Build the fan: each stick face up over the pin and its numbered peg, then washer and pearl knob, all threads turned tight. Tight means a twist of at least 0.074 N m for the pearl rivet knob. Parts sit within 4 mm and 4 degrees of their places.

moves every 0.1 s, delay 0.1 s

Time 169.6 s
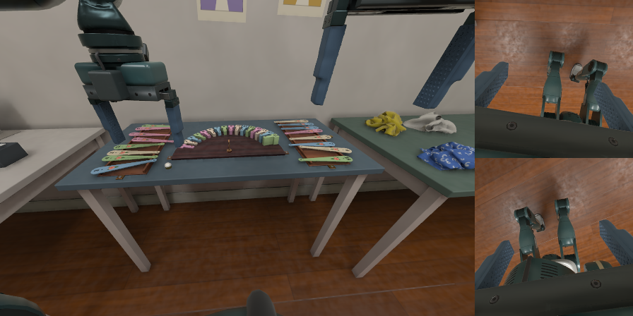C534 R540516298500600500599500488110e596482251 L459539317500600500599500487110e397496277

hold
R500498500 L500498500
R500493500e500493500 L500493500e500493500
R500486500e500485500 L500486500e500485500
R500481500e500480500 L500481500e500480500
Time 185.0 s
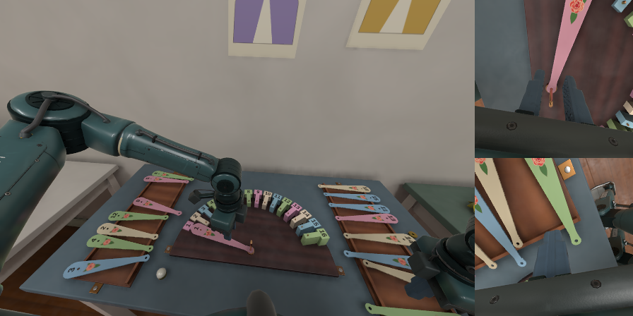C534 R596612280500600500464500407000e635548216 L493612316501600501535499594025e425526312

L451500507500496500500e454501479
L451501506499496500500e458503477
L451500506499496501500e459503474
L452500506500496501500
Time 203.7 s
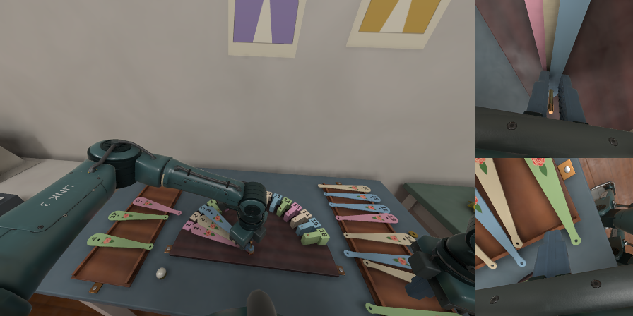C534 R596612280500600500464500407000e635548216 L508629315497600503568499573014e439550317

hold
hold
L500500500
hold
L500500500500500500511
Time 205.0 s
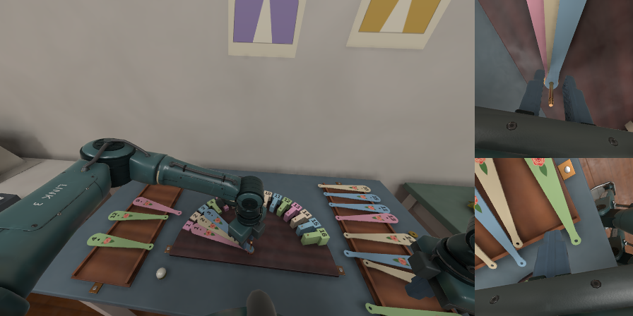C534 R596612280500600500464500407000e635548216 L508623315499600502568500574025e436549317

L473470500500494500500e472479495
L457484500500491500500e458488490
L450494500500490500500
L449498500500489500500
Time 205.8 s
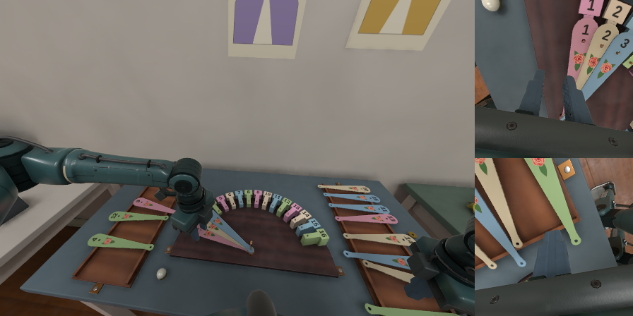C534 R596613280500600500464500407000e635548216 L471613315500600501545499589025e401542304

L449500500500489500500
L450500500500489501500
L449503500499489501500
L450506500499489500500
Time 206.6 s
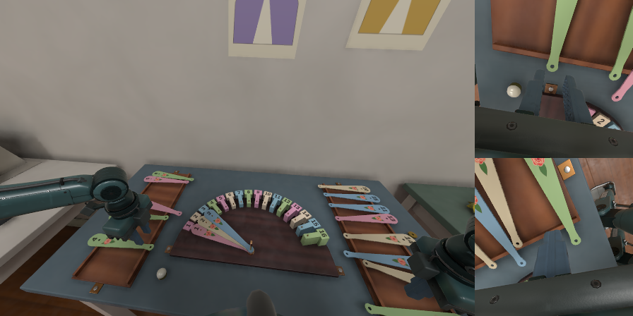C534 R596613280500600500464500407000e635548216 L429621315500600500516500599025e373545271

L498529500500499501500
L500520500
L500510500
hold
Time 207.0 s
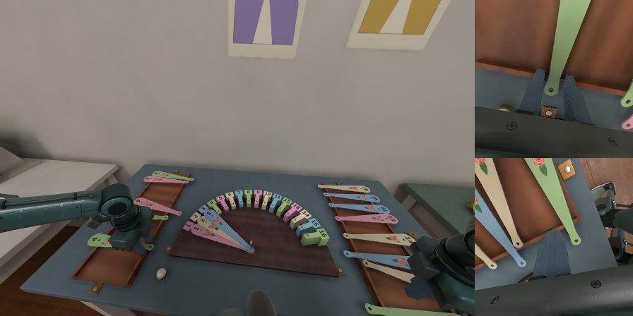C534 R596613280500600500464500407000e635548216 L428632315499600500515500599025e374548272

hold
L500501500500500500475
hold
hold
hold
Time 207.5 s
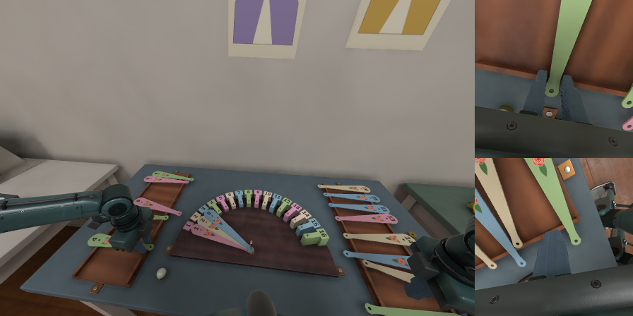C534 R596613280500600500464500407000e635548216 L428632315499600500515500599015e374548272

hold
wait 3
L500495501
L500485501
L505472500500502500500
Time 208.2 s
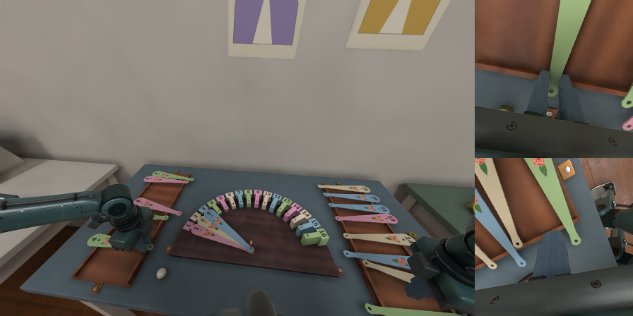C534 R596613280500600500464500407000e635548216 L428631315499600500515500599014e374548272

L513462499501504500500
Re500501500 L524463500501506501500e506489513
L536473500501510502500e515488529
L545484501502513503500
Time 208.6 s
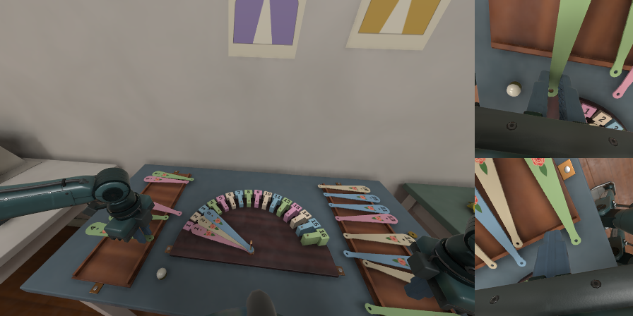C534 R596613280500600500464500407000e635548216 L434617315499600502520499598014e375545273

L549492500502513503500
L550498500502513502500
L550500500502514502500
L550500501502514502500e543495540
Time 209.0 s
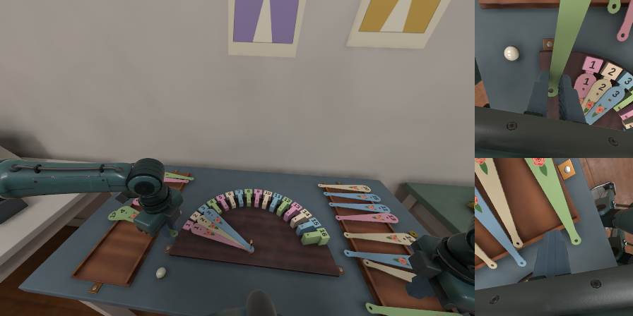C534 R596612280500600500464500407000e635548216 L455612315495600505539497592014e387541292

L550500501502513502500
L550501500502513503500
L550500500502514503500
L550499500502514503500e554497522
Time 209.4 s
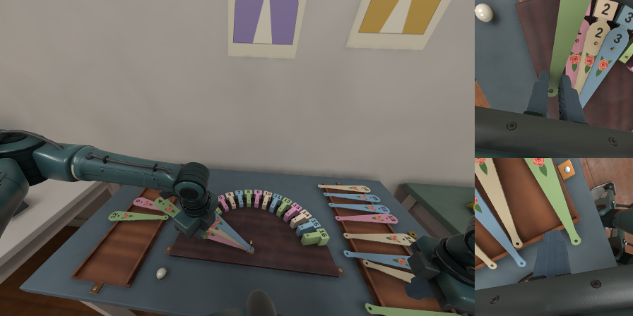C534 R596612280500600500464500407000e635548216 L477612315492599509558497582014e409540308

L550500500501513503500
L547502500501513503500
L542505500501512503500
L532508500501509502500
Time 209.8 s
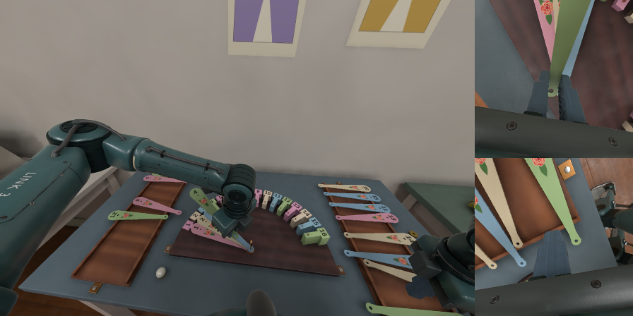C534 R596612280500600500464500407000e635548216 L499612316489599513574499568014e433540316

L519510500501505501500
L508509500
hold
L500501500
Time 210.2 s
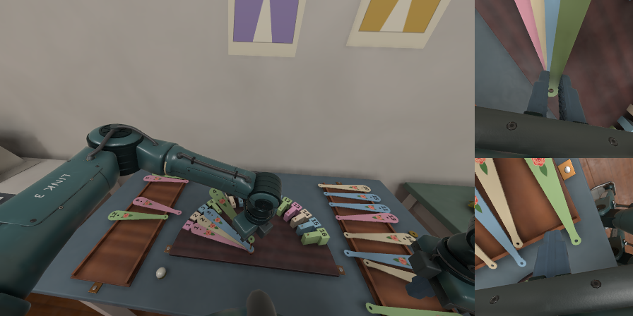C534 R596612280500600500464500407000e635548216 L509616316488598516579500561014e444542317

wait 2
L499501500
L500502500500501500500
L500505500
L500508500
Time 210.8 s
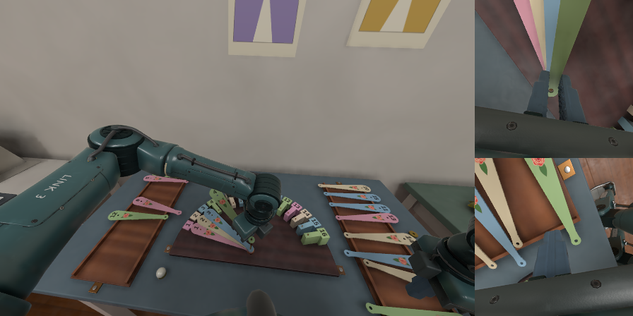C534 R596612280500600500464500407000e635548216 L509616316488598516580500561014e444543317

L500509499
L501508499
L501505500
Le502497500
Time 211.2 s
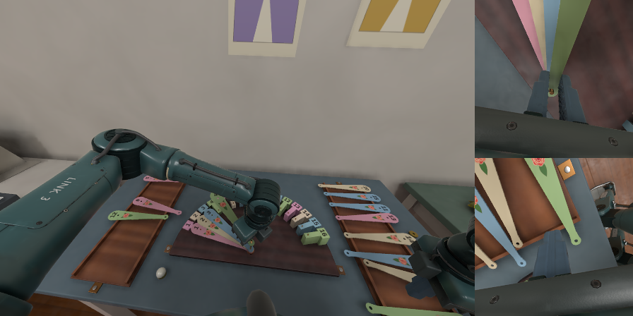C534 R596612280500600500464500407000e635548216 L509620315488598516580500560014e444545317

hold
hold
L500508500496500497500
L500516501492500494500
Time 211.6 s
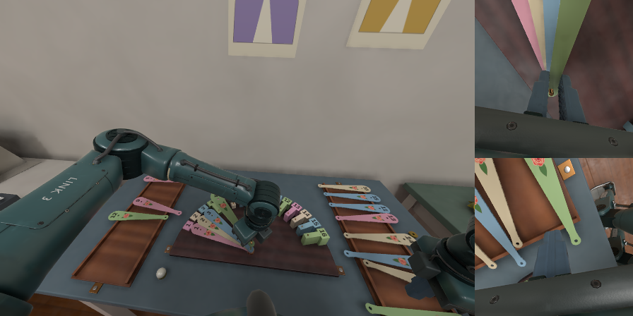C534 R596612280500600500464500407000e635548216 L509621315488598516580500560014e445545317

L499518501491500493500
L499515500493500494500
L500510500495500496500
L500506500497500497500
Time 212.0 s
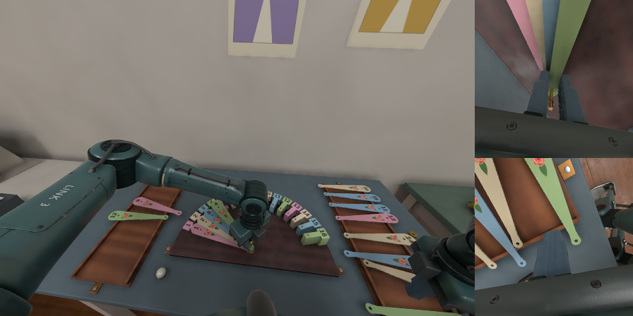C534 R596612280500600500464500407000e635548216 L509628316497600504580500560014e439551317

L500503500
hold
L500500500
hold
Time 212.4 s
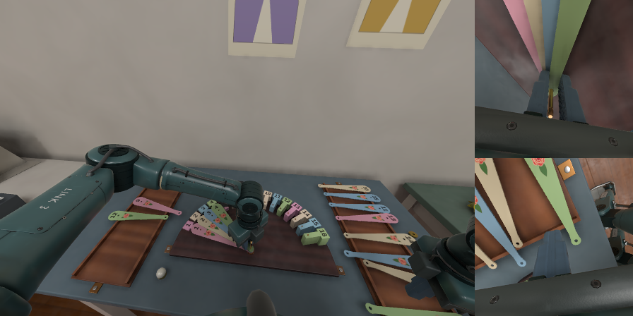C534 R596612280500600500464500407000e635548216 L509630316500600501580499560014e437553316

L500500500499500500510
L500500500499500500509
hold
hold
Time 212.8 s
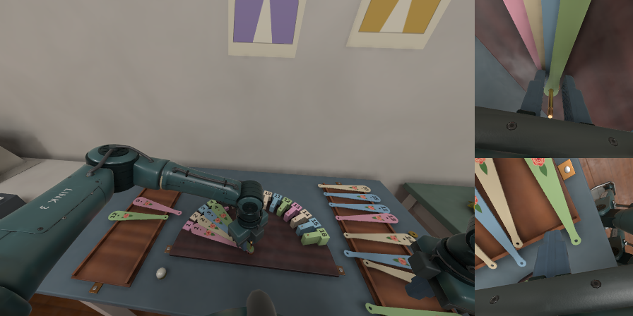C534 R596612280500600500464500407000e635548216 L509630316500600500580500560023e437553316

L500498500
L500489500
L499478501
L495467503501499500500
L490462508502497500500e486476500
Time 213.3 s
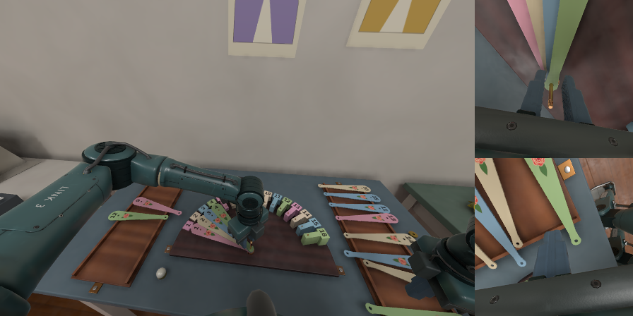C534 R596612280500600500464500407000e635548216 L509625316500600500580500560023e436550317

L477471518503493500500e476478496
L466485527504490500500
L460494531504488499500
L460498533505488499500
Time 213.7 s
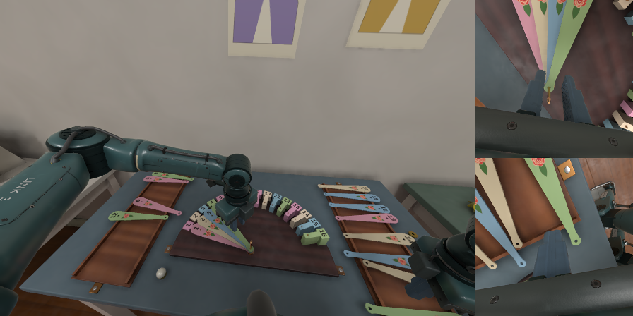C534 R596612280500600500464500407000e635548216 L499613323500600505573496568023e426542315

L460499533505488499500
L460500532505488498500
L459500532505488498500e471497485
L460500532505488498500
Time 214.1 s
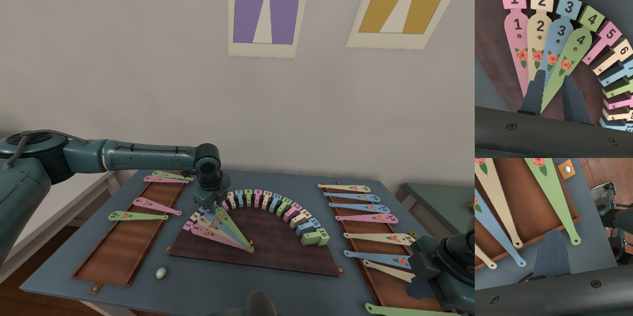C534 R596612280500600500464500407000e635548216 L481612338501599512559489580023e410543309

L460499533505488498500
L460500532505489497500
L460500532505489497500
L460500532505488497500e486500489
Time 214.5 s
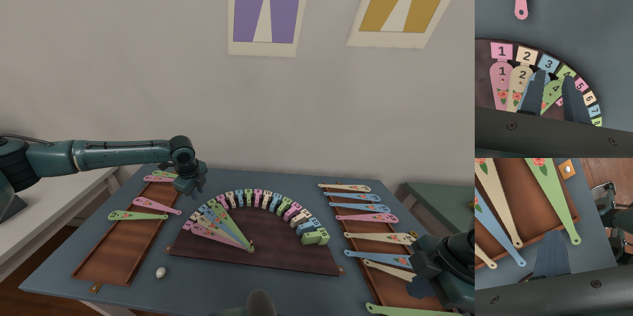C534 R596611280500600500464500407000e635548216 L463611352502598520543481588023e399542303

L460500532505488497500
L460499532505489497500
L463500529505489496500
L468500526504490496500
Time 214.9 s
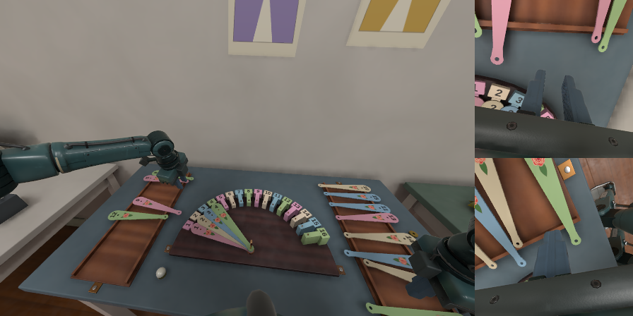C534 R596611280500600500464500407000e635548216 L445611366503596527526473593023e393543298

L477501519503493498500
L486502512502496499500
L493501506
hold
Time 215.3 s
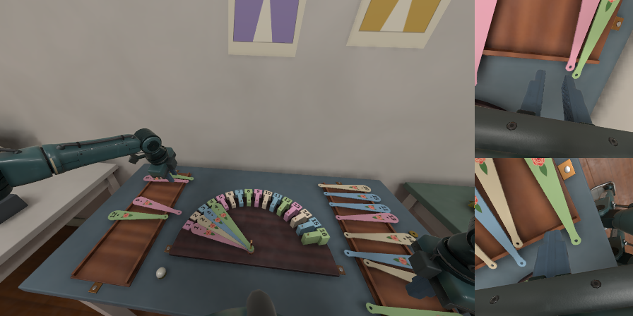C534 R596611280500600500464500407000e635548216 L434611375503595532514468594023e392545296

hold
hold
hold
hold
B509500500
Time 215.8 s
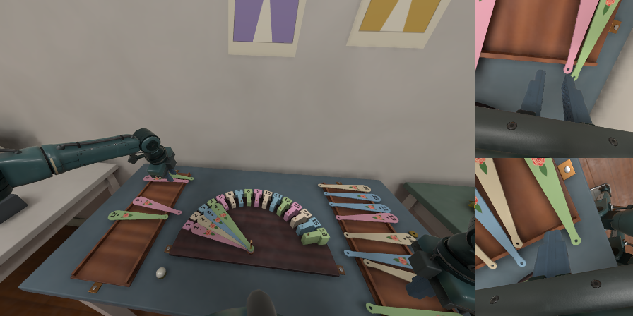C534 R596611280500600500464500407000e635548216 L433611376503595532514468594023e392545296

B525499501
B538499501
B542499501
B537499501
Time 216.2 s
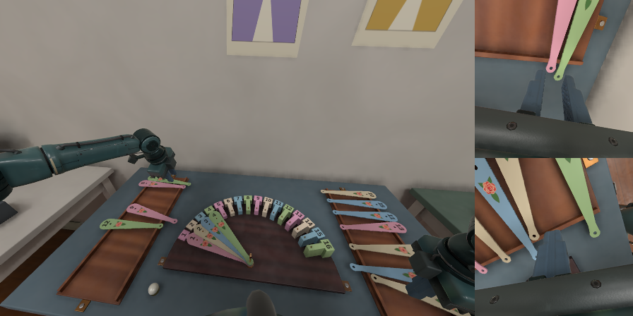C534 R596612280500600500464500407000e635548213 L433612375503595532514468594023e391545293

B523499500
hold
hold
hold
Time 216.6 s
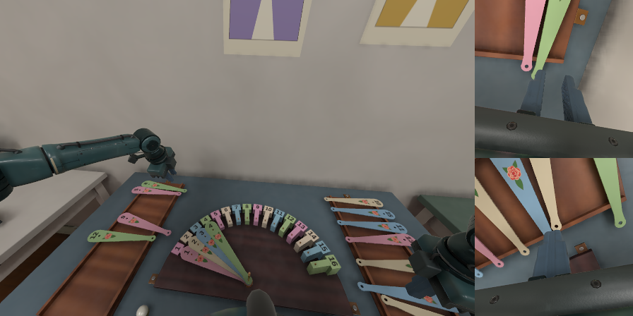C534 R596612280500600500464500407000e635548216 L433612375503595532514468594023e392545296

hold
L500501501
hold
hold
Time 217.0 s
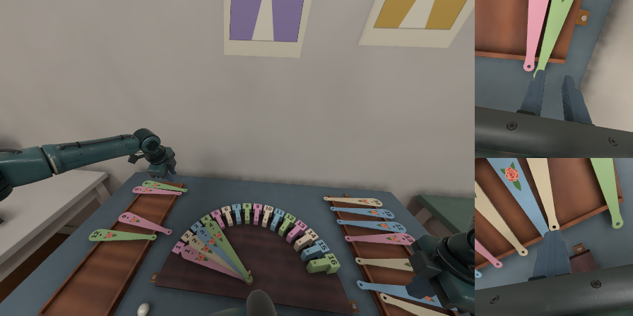C534 R596611280500600500464500407000e635548216 L433611376503595532514468594023e392545296

L500508501500500500477
L500517501
L500520501
L500519501
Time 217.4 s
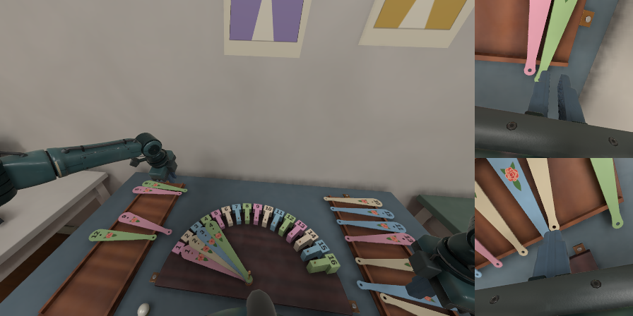C534 R596611280500600500464500407000e635548216 L433616376503595532514468594008e392547297

L501519501
L501519501
L500519500
L500518500
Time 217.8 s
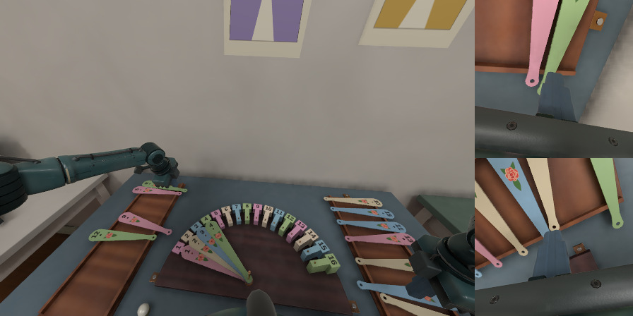C534 R596611280500600500464500407000e635548216 L434625376503595532514468594000e394550298

L500514501
L500509500
L500503500
L500500501
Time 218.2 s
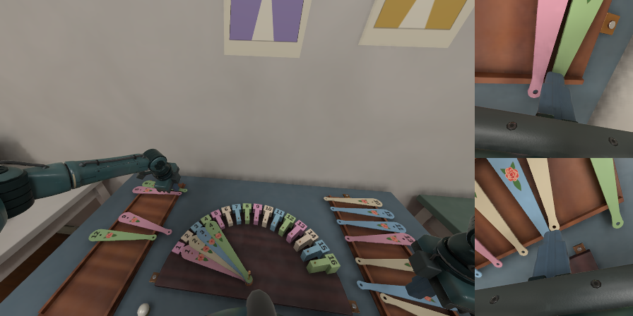C534 R596611280500600500464500407000e635548216 L434630376503595532514468593000e395553298

L501500504
L501501506
L501501506
L500500505
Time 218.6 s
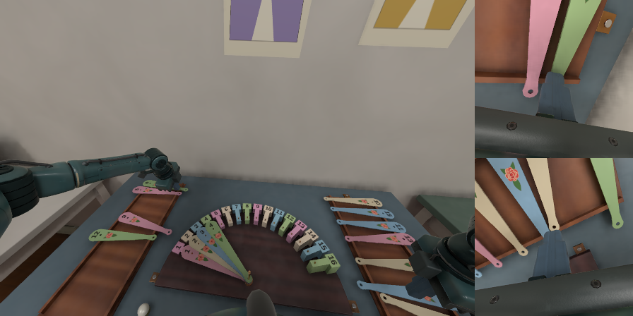C534 R596612280500600500464500407000e635548216 L434630378503595532514467593000e396553299

L500498504e503496503
L500496500499500500500
L500495494494500500500
L500498487489500501500
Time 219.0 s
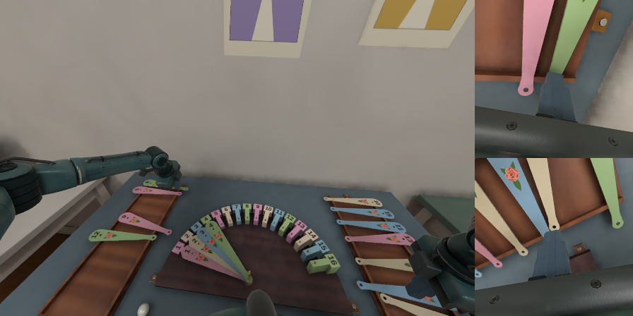C534 R596612280500600500464500407000e635548216 L434629379503595530514469594000e397552300

L501499486487500502500
L500498487486500502500
L500498489485500502500
L500498491486500502500
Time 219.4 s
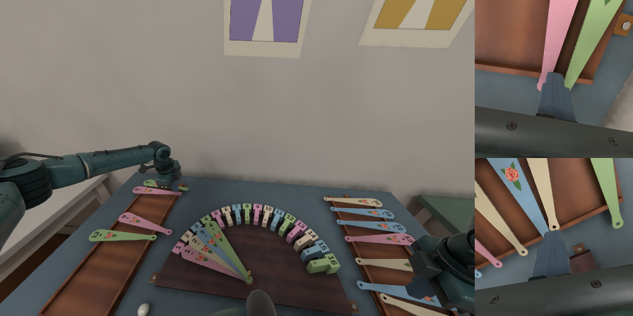C534 R596612280500600500464500407000e635548216 L434628373500599511514489598000e400552303

L501499495492500501500
hold
hold
L499501500500500500524
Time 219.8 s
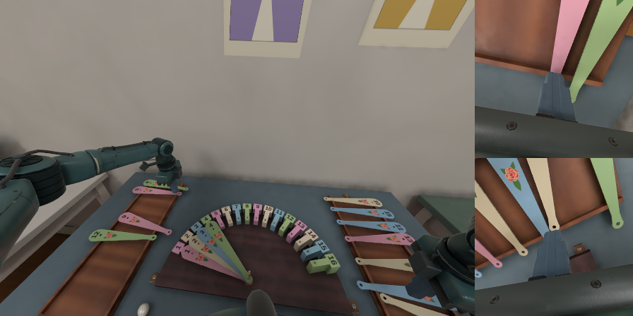C534 R596612280500600500464500407000e635548216 L434628371499600500514500599000e404552305

L500502500
L500502501
L500502501
L500502500
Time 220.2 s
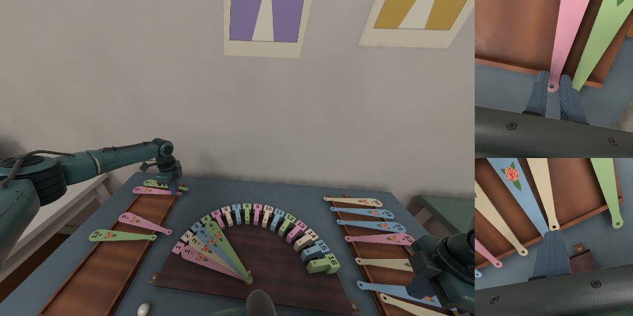C534 R596612280500600500464500407000e635548216 L434628371499600500514500599020e404552306

L500502500
L500503500
L500505500
L500505500
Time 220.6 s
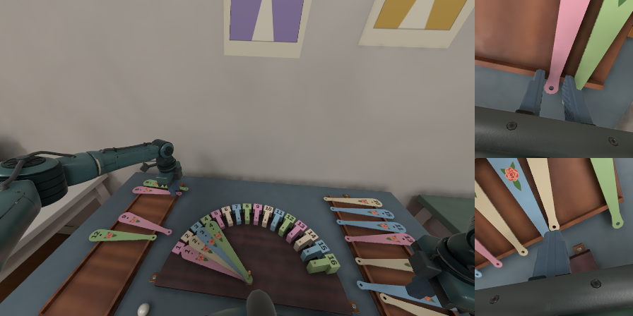C534 R596612280500600500464500407000e635548216 L434630371499600500514500599024e405553306

L500504500
L500503500
hold
hold
L500501500500500500476
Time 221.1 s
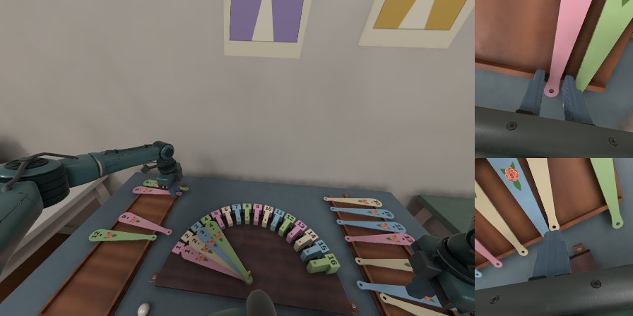C534 R596612280500600500464500407000e635548216 L434631371499600500514500599024e405554306

hold
hold
hold
hold
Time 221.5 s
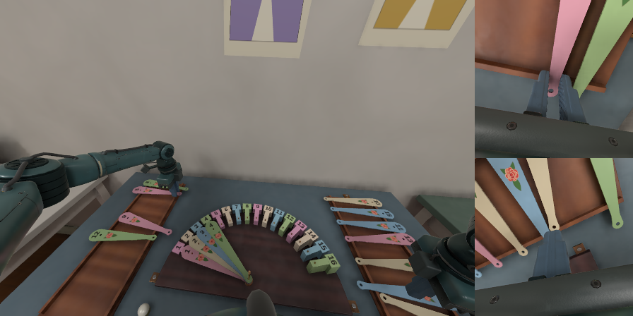C534 R596612280500600500464500407000e635548216 L434631371499600500515500599014e405554306

hold
L500495500
L500485500
L503472497500501500500e494484498
L509462490501504500500e489479495
